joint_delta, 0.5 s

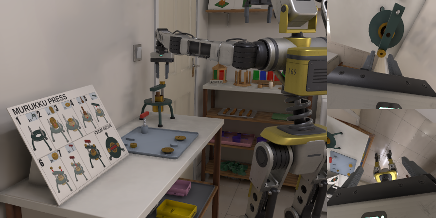R joints 152 5 -124 63 -26 103 -135, 401 -44 504, 0 0 -100, 0 -100 0, 110. L joints 98 38 -92 44 -88 96 -27, 581 384 228, 0 0 -100, 53 85 0, 36. Torso joints 470. Base. Camera -1138 888 486, 93 -28 -23, -29 -96 0

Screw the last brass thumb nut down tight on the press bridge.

R500499500495500504498500 L556692472743523522742500 T498 B500500500
